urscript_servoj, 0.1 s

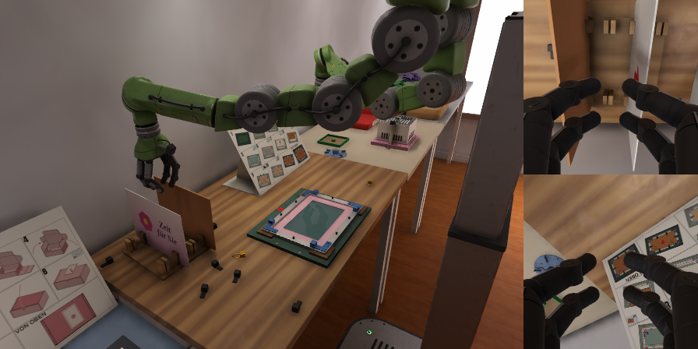R joints 15 -8 61 67 119 144 51, 518 -333 235, 12 -11 -99, 58 81 -2, 24, tips 18 -20 147, 18 20 147, -18 20 146, -18 -20 146. L joints 21 42 31 28 137 128 21, 630 394 228, -2 -6 -100, 5 100 -6, 19, tips 18 18 146, 18 -17 147, -18 -17 147, -18 17 147. Torso joints 837. Base. Camera -106 913 668, 54 -72 -44, -81 -58 -3
servoj([0.2639, -0.1315, 1.0584, 1.1620, 2.0695, 2.5160, 0.8974]) # right
rq_move(206) # right
set_thumb([0.018, -0.020, 0.147]) # right
set_index([0.018, 0.020, 0.147]) # right
set_middle([-0.018, 0.020, 0.146]) # right
set_ring([-0.018, -0.020, 0.146]) # right
servoj([0.3643, 0.7264, 0.5343, 0.4935, 2.3905, 2.2372, 0.3683]) # left
rq_move(217) # left
set_thumb([0.018, 0.018, 0.146]) # left
set_index([0.018, -0.017, 0.147]) # left
set_middle([-0.018, -0.017, 0.147]) # left
set_ring([-0.018, 0.017, 0.147]) # left
set_torso([0.837])
set_base([0.000, 0.000, 0.0000])

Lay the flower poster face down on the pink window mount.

servoj([0.2647, -0.1284, 1.0517, 1.1696, 2.0639, 2.5239, 0.8910]) # right
set_thumb([0.018, -0.021, 0.147]) # right
set_index([0.018, 0.021, 0.147]) # right
set_middle([-0.018, 0.019, 0.146]) # right
set_ring([-0.018, -0.019, 0.147]) # right
servoj([0.3948, 0.8566, 0.3893, 0.4538, 2.4344, 2.1136, 0.4036]) # left
set_thumb([0.018, 0.017, 0.147]) # left
set_middle([-0.018, -0.018, 0.147]) # left
